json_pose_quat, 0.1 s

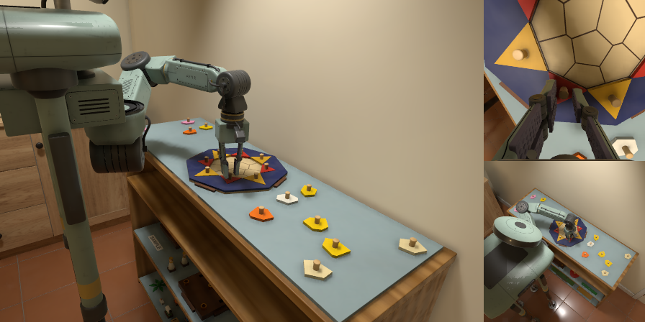R 520 -35 54, 0 0 -100, 96 -27 0, 22. Base. Camera 71 -745 457, 52 75 -41, 84 -55 5
{"arm": {"position": [0.520, -0.035, 0.054], "rotation": [0.001, 0.797, 0.603, 0.000], "gripper": 0.022}, "base": [0.000, 0.000, 0.000]}

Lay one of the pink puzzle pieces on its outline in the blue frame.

{"arm": {"position": [0.522, -0.024, 0.075], "rotation": [0.001, 0.812, 0.584, 0.000]}}
